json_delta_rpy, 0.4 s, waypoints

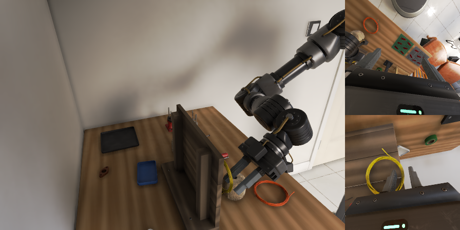R 655 -280 174, 77 -27 -57, 33 94 -1, 32. L 457 -13 378, 0 0 -100, 0 100 0, 110. Base. Camera 1033 -63 597, -58 -67 -47, -74 67 -5

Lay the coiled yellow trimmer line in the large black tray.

{"right": {"position": {"x": 1.2, "y": -0.3, "z": -0.2}, "rotation": {"roll": 0.1, "pitch": 0.0, "yaw": -0.4}, "grip": 0.00}, "left": {"position": {"x": -0.3, "y": 0.0, "z": 0.2}}}
